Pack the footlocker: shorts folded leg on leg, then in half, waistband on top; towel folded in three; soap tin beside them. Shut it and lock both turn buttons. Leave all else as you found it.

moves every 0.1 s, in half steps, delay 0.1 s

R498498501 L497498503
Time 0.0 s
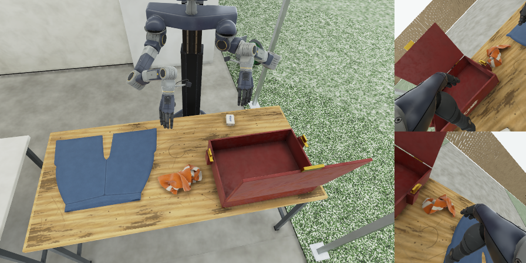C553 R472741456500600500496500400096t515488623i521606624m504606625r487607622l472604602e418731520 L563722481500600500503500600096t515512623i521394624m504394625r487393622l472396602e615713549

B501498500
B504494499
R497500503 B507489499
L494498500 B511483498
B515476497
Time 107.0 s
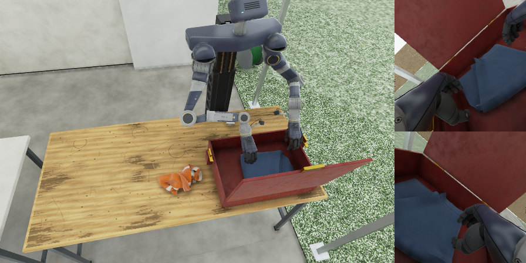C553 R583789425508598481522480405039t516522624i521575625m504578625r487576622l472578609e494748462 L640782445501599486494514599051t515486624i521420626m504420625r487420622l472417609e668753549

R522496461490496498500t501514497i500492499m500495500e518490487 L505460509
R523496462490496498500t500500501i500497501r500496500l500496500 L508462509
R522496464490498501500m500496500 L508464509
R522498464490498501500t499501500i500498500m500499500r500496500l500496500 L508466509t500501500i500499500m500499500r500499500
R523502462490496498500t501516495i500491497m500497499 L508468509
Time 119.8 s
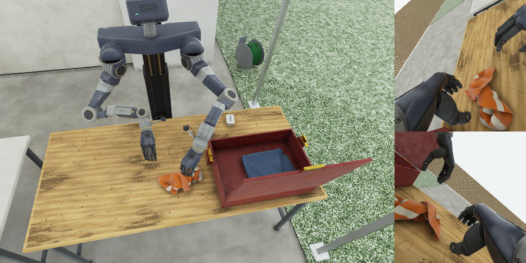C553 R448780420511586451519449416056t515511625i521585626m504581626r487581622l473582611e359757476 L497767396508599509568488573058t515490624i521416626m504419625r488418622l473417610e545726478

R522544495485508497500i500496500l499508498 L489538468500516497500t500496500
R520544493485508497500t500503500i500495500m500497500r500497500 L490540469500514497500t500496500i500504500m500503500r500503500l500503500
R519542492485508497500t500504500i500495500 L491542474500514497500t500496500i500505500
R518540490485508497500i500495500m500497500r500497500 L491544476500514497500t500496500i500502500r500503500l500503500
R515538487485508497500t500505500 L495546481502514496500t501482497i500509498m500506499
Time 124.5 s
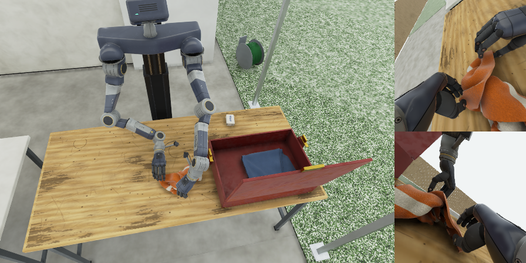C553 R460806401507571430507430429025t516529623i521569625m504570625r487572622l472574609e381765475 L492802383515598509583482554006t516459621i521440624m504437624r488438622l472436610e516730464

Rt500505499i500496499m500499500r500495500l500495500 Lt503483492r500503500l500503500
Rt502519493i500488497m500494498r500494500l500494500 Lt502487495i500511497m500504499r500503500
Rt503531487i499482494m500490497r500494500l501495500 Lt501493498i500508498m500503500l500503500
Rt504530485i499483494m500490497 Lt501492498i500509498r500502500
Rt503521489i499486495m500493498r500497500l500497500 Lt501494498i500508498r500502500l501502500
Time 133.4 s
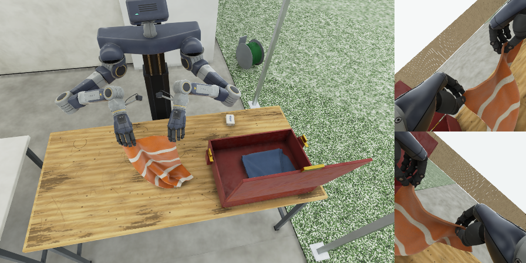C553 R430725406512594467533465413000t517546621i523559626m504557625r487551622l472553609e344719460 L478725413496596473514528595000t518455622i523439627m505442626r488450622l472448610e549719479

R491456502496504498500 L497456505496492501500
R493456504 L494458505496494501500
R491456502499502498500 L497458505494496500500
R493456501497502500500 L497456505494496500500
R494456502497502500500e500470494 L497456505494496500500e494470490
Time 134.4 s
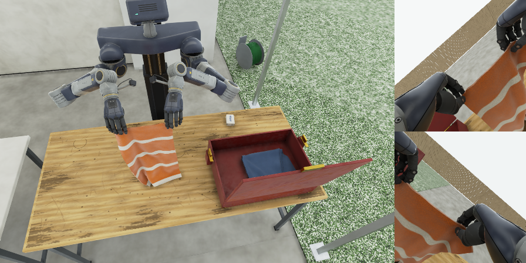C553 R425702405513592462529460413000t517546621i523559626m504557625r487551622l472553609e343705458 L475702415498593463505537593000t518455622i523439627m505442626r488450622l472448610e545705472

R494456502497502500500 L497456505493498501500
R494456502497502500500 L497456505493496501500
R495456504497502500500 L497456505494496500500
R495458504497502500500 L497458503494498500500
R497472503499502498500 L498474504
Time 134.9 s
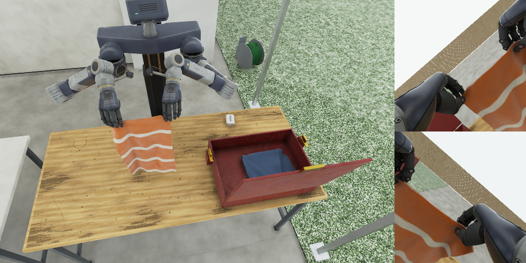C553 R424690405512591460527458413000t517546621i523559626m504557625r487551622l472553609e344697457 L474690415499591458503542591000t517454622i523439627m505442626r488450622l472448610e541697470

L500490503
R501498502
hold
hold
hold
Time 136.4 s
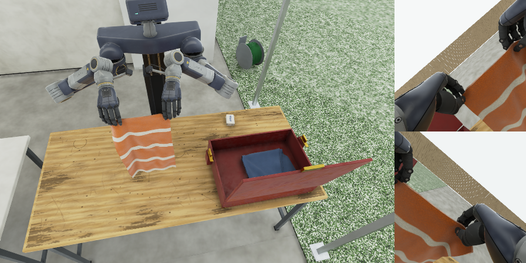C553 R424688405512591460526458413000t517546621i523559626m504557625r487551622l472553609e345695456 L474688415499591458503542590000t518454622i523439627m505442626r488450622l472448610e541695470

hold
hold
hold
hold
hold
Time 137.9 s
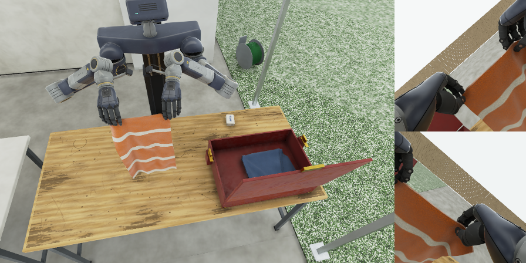C553 R424688405512591460526458413000t517546621i523559626m504557625r487551622l472553609e345695456 L474688415499591458503542590000t518454622i523439627m505442626r488450622l472448610e541695470

hold
hold
hold
hold
hold
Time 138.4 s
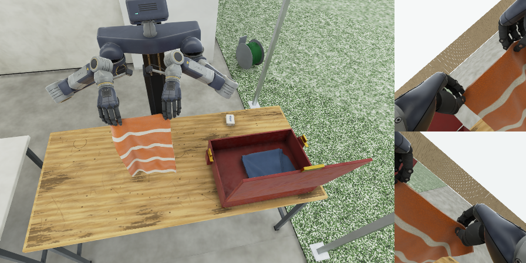C553 R424688405512591460526458413000t517546621i523559626m504557625r487551622l472553609e345695456 L474688415499591458503542590000t518454622i523439627m505442626r488450622l472448610e541695470

hold
hold
hold
hold
hold
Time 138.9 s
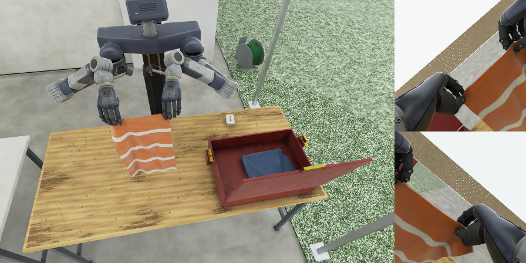C553 R424688405512591460526458413000t517546621i523559626m504557625r487551622l472553609e345695456 L474688415499591458503542590000t518454622i523439627m505442626r488450622l472448610e541695470

hold
hold
hold
hold
hold
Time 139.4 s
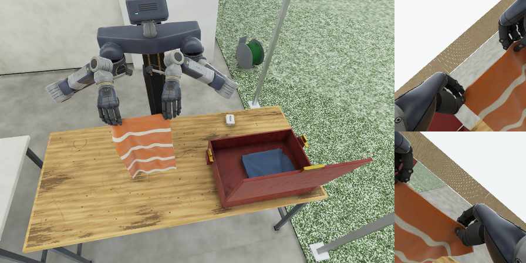C553 R424688405512591460526458413000t517546621i523559626m504557625r487551622l472553609e345695456 L474688415499591458503542590000t518454622i523439627m505442626r488450622l472448610e541695470

hold
hold
hold
hold
hold
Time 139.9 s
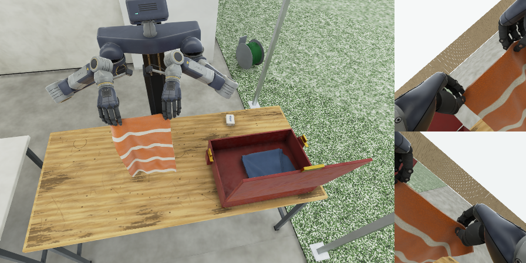C553 R424688405512591460526458413000t517546621i523559626m504557625r487551622l472553609e345695456 L474688415499591458503542590000t518454622i523439627m505442626r488450622l472448610e541695470

hold
hold
hold
hold
hold
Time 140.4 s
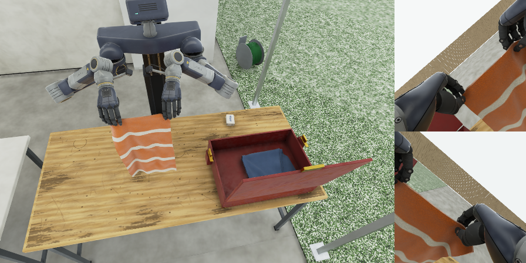C553 R424688405512591460526458413000t517546621i523559626m504557625r487551622l472553609e345695456 L474688415499591458503542590000t518454622i523439627m505442626r488450622l472448610e541695470

hold
hold
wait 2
R503494485 L504496483e501498502
R506492466497500500500 L507492465498498501500e500498500
R509492458 L509492458e499500498
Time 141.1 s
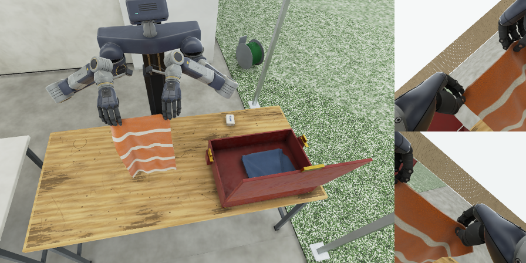C553 R424687404512591460526458413000t517546621i523559626m504557625r487551622l472553609e345695456 L474688413499590457503543590000t518454622i523439627m505442626r488450622l472448610e541695470

R509492458497500500500 L508492459497500500500
R507492462 L507492462
R507492465497500500500 L509492464496500501500
R507492462496500498500e514496491 L509492464496500501500
R507494462 L507494462
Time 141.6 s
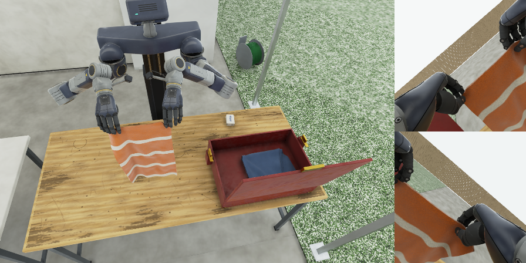C553 R426686392512590458526456414000t517546621i523559626m504557625r487551622l472553609e349695453 L476686401499590456502544590000t517454622i523439627m505442626r488450622l472448610e540695469

R507494465497500500500 L506494464497500500500
R507496465497500500500 L507496465496500501500
R509496464496500498500 L510496465496500501500e495498497
R509496464 L510496465
R509498464 L509498464497500500500
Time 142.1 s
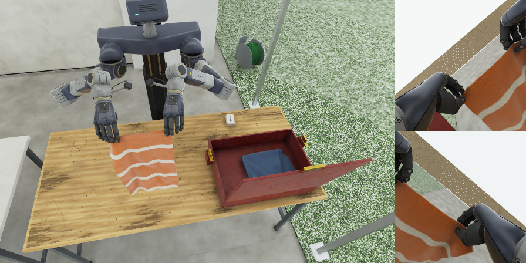C553 R427685381513589456526454415000t517546621i523559626m504557625r487551622l472553609e353695450 L478685390499589454502546589000t517454622i523438627m505442626r488450622l472448610e538696468

R509498464497500500500 L507500462
R509498461 L509500461497500500500
R509500458e518498490 L509498458
R511500457497500500500 L511498457496498501500
R509498458 L512498458
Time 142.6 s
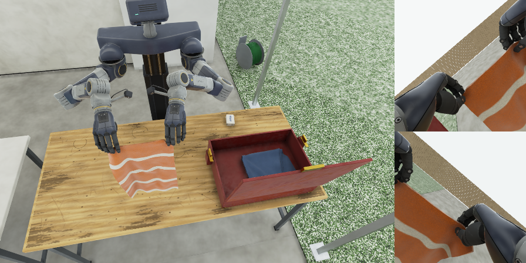C553 R429685370514588455526453416000t517546621i523559626m504557625r487551622l472553609e358695447 L480685380499588453503547588000t518454622i523438627m505442626r488450622l472448610e534696466

R509498461 L509500461
R507498465496502498500 L509500464
R507500471 L507498471497500500500
R506502476 L506498476e493494498
R504500483 L504500483497500500500e493496498
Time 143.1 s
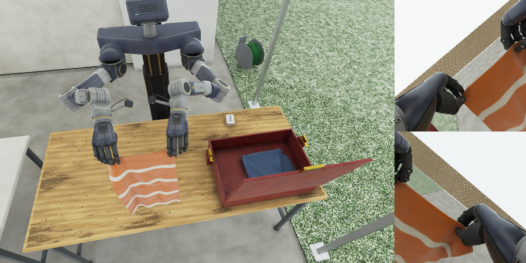C553 R432685358514587453525451416000t517546621i523559626m504557625r487551622l472553609e364695444 L482685367499587451502549587000t517454622i523438627m505442627r488450622l472448610e530696464

R504498492e510500497 L504500492
R502500499e504500499 L502504499
R500504503499500498500e494502502 L498504504
R498512507e496512501 L499512508498500501500
R499514508e497512500 L499514508
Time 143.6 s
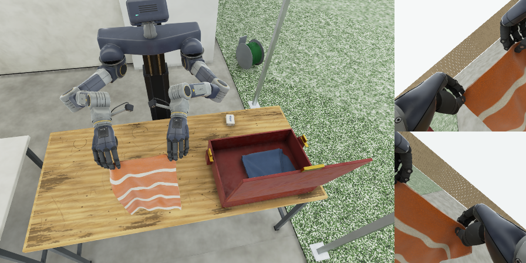C553 R432686355514587452525450417000t517546621i523559626m504557625r487551622l472553609e365695443 L483686364499587451502549587000t517454622i523438627m505442627r488450622l472448610e530695463

R501518510 L501520507
R501518510 L501518510
R499520511 L500520513
R499516511 L499516511
R499514514 L499516514
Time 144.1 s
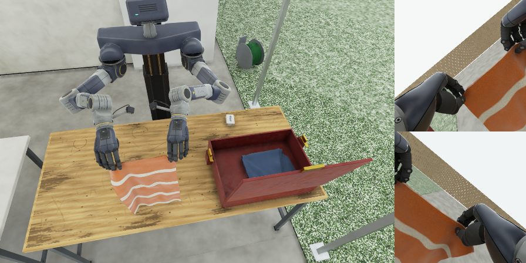C553 R432691357514587452524450417000t517546621i523559626m504557625r487551622l472553609e363699444 L483691366499587450502550586000t517454622i523438627m505442627r488450622l472448610e532699464

R497514515 L499514517
R497512521 L497512521
R495512525 L497512524
R495512528 L496512527
R496512529 L496510529
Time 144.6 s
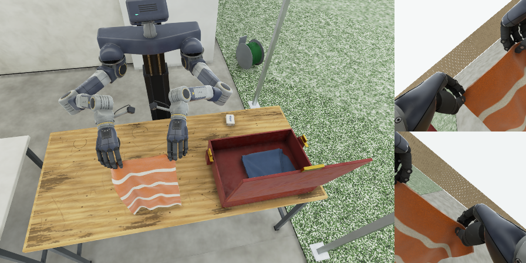C553 R431695361514587452524450417000t517546621i523559626m504557625r487551622l472553609e360702446 L482695370499587450502550586000t517454622i523438627m505442627r488450622l472448610e535703466

R495510531e481508511 L495510531
R494510534 L494512534
R493512535 L493512535
R494512536 L494514536
R496512535 L494514536e513508510
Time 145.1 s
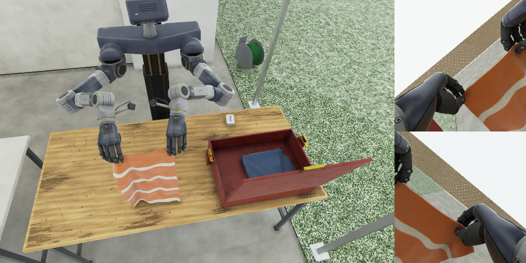C553 R430699369514587452524450417000t517546621i523559626m504557625r487551622l472553609e355705449 L480699378499586450502550586000t517454622i523438627m505442627r488450622l472448610e538706468

R494514534 L496514535
R494514534 L494514534
R494514534 L493516532
R495518531e486512512 L495516531
R496518529501498502500e488508510 L495516531503500500500
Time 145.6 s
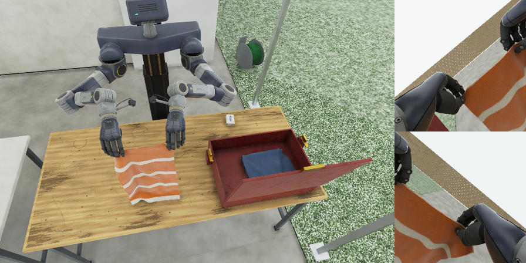C553 R428703378514587452524450417000t517546621i523559626m504557625r487551622l472553609e350710452 L479703387499586450502550586000t517454622i523438627m505442627r488450622l472448610e541710470

R495518531e485510513 L495520531
R495520531503500500500 L495522531
R495522531 L496522529503500500500
R497522531503500500500 L496522529
R496522529 L496524529503500500500
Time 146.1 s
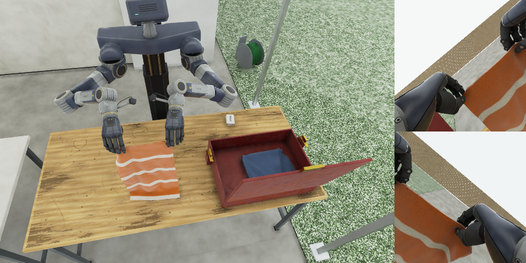C553 R427709385514587453525451416000t517546621i523559626m504557625r487551622l472553609e346713456 L477709395499587451502549587000t517454622i523438627m505442627r488450622l472448610e543713472

R493524529501500502500 L495524531
R495526531503500503500 L495526531502500499500e508510509
R495526531 L495526531502500499500
R495526531503500500500 L495526531503500500500
R495530531 L495528531
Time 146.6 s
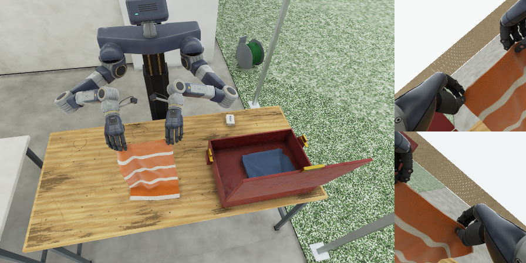C553 R425715392513588455525453415000t517546621i523559626m504557625r487551622l472553609e344718460 L476715402499588453502547588000t517454622i523438627m505442627r488450622l472448610e544717474

R495530531e487516519 L495530531503500500500
R495530531501500502500e489514517 L495530531
R495530531504500502500 L495530531503500500500
R495530531 L496532532
R496532532 L496532532502500499500
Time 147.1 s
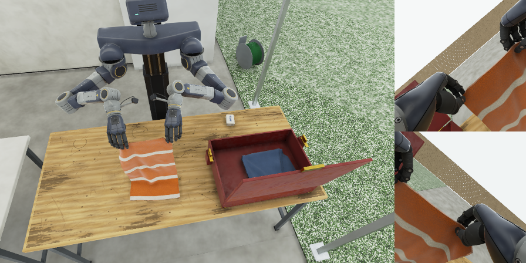C553 R424725401513589457526455414000t517546621i523559626m504557625r487551622l472553609e341723465 L474725411499589455502545589000t517454622i523438627m505442627r488450622l472448610e545723477

R496530529501500502500 L496530529502500499500e503514510
R497518518 L497518518e502506506
Le501502502
hold
R501498502
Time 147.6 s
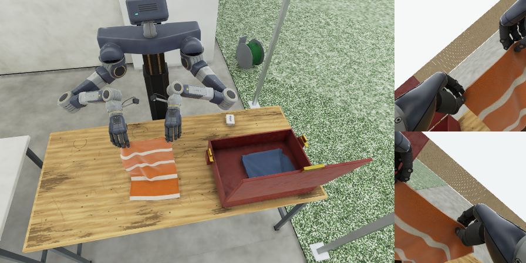C553 R423731406512590458526456414000t517546621i523559626m504557625r487551622l472553609e339728469 L473731416499590456502544590000t517454622i523438627m505442627r488450622l472448610e546726479

hold
hold
hold
R501498504
hold
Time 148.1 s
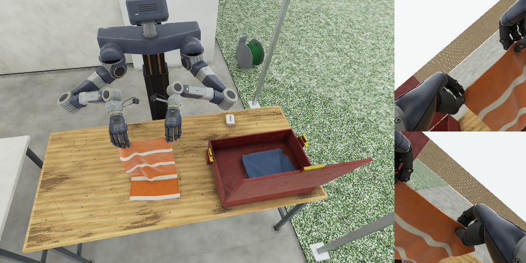C553 R423731406512590458526456414000t517546621i523559626m504557625r487551622l472553609e339728469 L473731416499590456502544590000t517454622i523438627m505442627r488450622l472448610e546726479

hold
hold
hold
hold
hold
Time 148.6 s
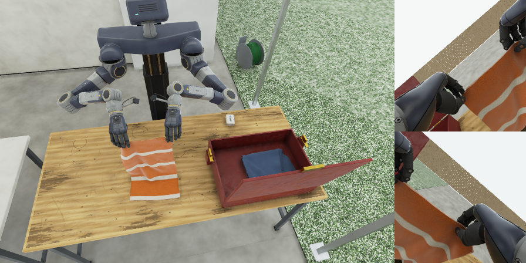C553 R423731407512590458526456414000t517546621i523559626m504557625r487551622l472553609e339728469 L473731416499590456502544590000t517454622i523438627m505442627r488450622l472448610e546726479

hold
hold
hold
hold
hold
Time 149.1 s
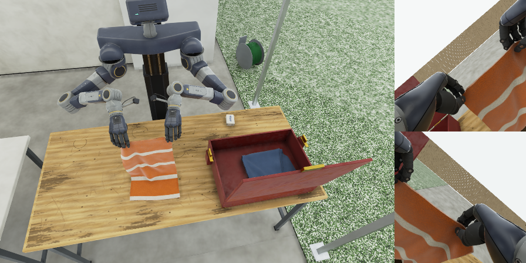C553 R423731407512590458526456414000t517546621i523559626m504557625r487551622l472553609e339728469 L473731416499590456502544590000t517454622i523438627m505442627r488450622l472448610e546726479

hold
hold
hold
hold
hold
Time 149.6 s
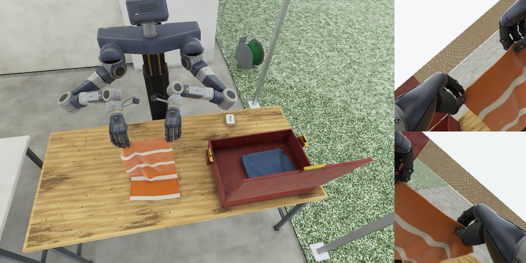C553 R423731407512590458526456414000t517546621i523559626m504557625r487551622l472553609e339728469 L473731416499590456502544590000t517454622i523438627m505442627r488450622l472448610e546726479

hold
hold
hold
hold
hold
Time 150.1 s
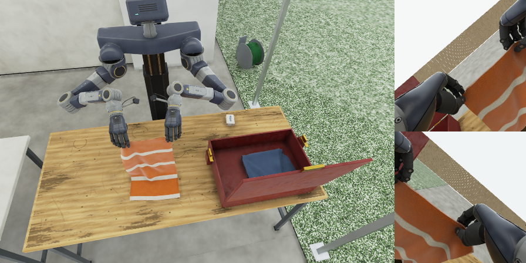C553 R423731407512590458526456414000t517546621i523559626m504557625r487551622l472553609e339728469 L473731416499590456502544590000t517454622i523438627m505442627r488450622l472448610e546726479

R499512514502500499500 L499514514501500502500
R496524527503500500500 L496526527503500500500
R495530531 L495530531503500500500
R495530531503500500500e492516525 L493530529503500500500
R495530528504500502500 L495530528504500499500
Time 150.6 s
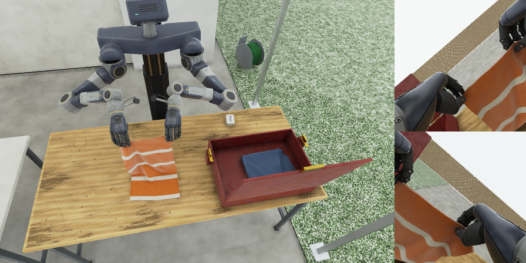C553 R422736411512590459526457413000t517546621i523559626m504557625r487551622l472553609e339732473 L473736420499591457502543590000t517454622i523438627m505442626r488450622l472448610e546729481

R495530528504500502500 L496530529
R495530528504500502500 L496530529503500500500e501512510
R495528528504500502500 L495528528504500502500
R496528529 L496528527506500500500
R496528529504500502500 L495528528
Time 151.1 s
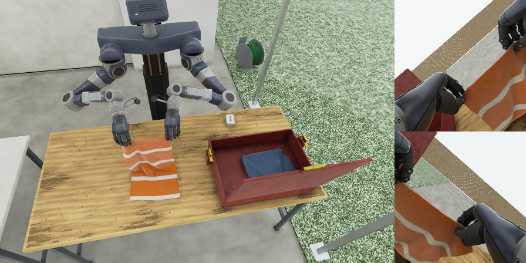C553 R421743417511592462526460412000t517546621i523559626m504557625r487551622l472553609e337736480 L471743427499592460503540592000t517454622i523439627m505442626r488450622l472448610e546734483

R495526528 L495528528503500500500t504466479
R493526526504500502500 L495528528503500500500
R495526528 L495526528504500499500
R496528527504500502500e493506529 L496526527e500508506
R496526527e492504528 L496526527503498500500e501508507
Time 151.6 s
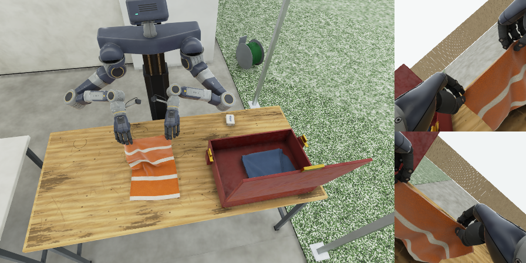C553 R419752425510593465527464411000t517546621i523559626m504557625r487551622l472553609e336741488 L470752435499593464503536593000t517454622i523438627m505442627r488450622l472448610e546739486

R496526527504500502500e492508528 L496526527503500500500
R496526527504500502500e493508526 L496526527506500500500
R496524527504500502500 L495524525506500500500
R496524527506500500500 L495524525504500499500
R495524525506500500500 L495524528504500499500
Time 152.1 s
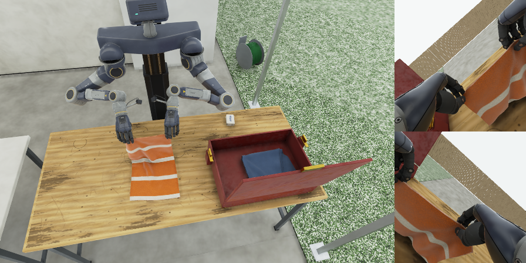C553 R418759432509594468527467410000t517546621i523559626m504557625r487551622l472553609e334743496 L469759441499594467502533594000t517454622i523438627m505442627r488450622l472448610e545742489

R495524525504500502500 L496524527506500500500
R496524527504500502500 L495524525
R495522525504500502500 L495522525503500500500
R495522525504500502500 L495522525506500500500
R495522525504500502500 L497522524506500500500
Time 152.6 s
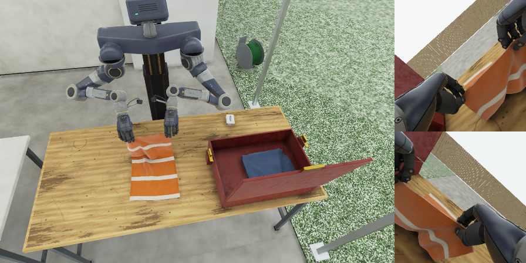C553 R417766439508596472527471408000t517546621i523559626m504557625r487551622l472553609e333743503 L467766448499596471502529596000t517454622i523438627m505442627r488450622l472448610e545745491

R495522525506500500500 L497522524504500499500e498504501
R495522525506498500500e485478504 L495522525504500499500e497504500
R497522524504500502500e481466490 L495522525506500500500e498506504
R497522524504500502500e483466483 L497522524506500500500
R497522524505500503500e484472484 L497522524504500499500
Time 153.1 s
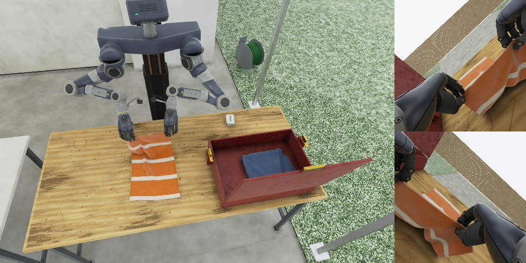C553 R416772445507597476528475407000t517546621i523559626m504557625r487551622l472553609e330738506 L466773455499597476503524597000t517454622i523438627m505442627r488450622l472448610e544747493

R495520525505500503500e489478493 L497520524504498499500
R497518524504500502500e490480495 L495518522
R497512515503500500500e495488494 L497512515503500500500
Re498496494
R501498502
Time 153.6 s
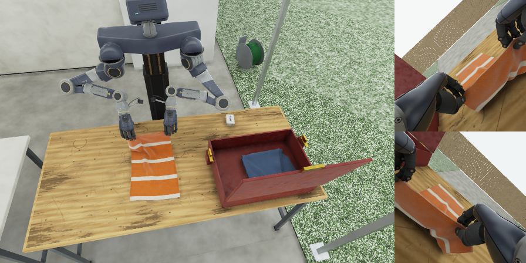C553 R414778451506598480528479406000t517546621i523559626m504557625r487551622l472553609e327733504 L465778460500598479502521598000t517454622i523439627m505442627r488450622l472448610e543749494

hold
hold
hold
hold
hold
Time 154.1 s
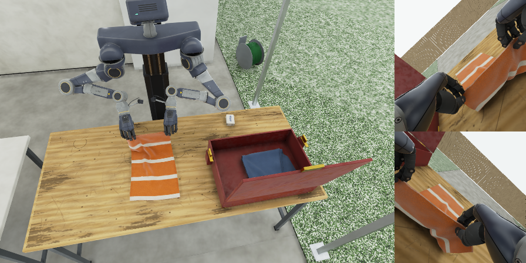C553 R415777451506598480528479406000t517546621i523559626m504557625r487551622l472553609e327733504 L465778460500598479502521598000t517454622i523439627m505442627r488450622l472448610e543749494

hold
hold
R502502499504502502500 L503502495504500499500
R502504496510502502500 L506504485510502499500
R505506493511502504500 L507506481511502501500
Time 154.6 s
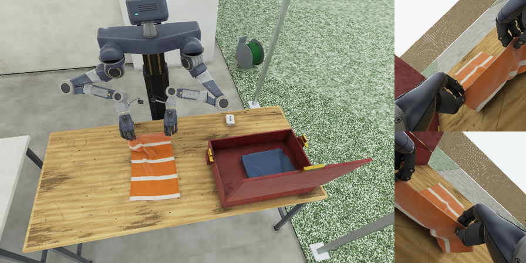C553 R415778450505598482527482406000t517546621i523559626m504557625r487551622l472553609e327733503 L465778459500598482502518598000t517454622i523439627m505442627r488450622l472448610e543749494

R505506493511504504500 L507506481511502501500
R504508492511504504500 L506506482513502500500
R504508492511502504500 L503506482513502500500
R504508492510502502500 L505508481510500499500
R504508489510504502500 L506510479507500499500
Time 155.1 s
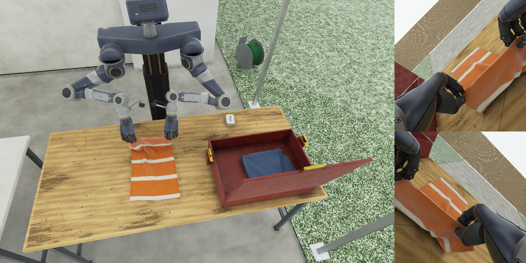C553 R415780448502600493525493404000t517546621i523559626m504557625r487551622l472553609e330736495 L467780454500600493504507600000t518455622i523439627m505442627r488450622l472448610e544748494

R504510486507502502500 L505510478506500500500
R503512485507502502500 L505512478508500501500
R504512483507502502500 L505512478508502501500e504490492
R505512481507504502500 L506512476507502499500e504488492
R505514481507504502500 L505512475506500500500e499492493
